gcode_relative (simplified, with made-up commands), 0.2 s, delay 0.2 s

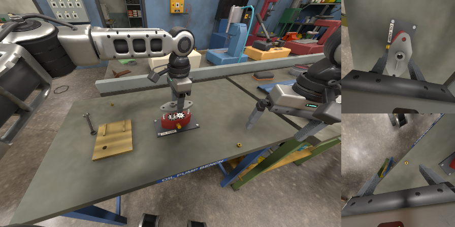R 350 -250 144, 0 0 -100, 20 98 0, 110. L 466 24 116, 0 0 -100, 92 39 0, 55. Base. Head 7 43. Camera 122 9 392, 72 8 -69, 11 -99 0

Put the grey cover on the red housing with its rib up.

T2 G91 G1 X-1.0 Y-0.2 Z-9.9 A0.0 B0.0 C0.0 S44.6
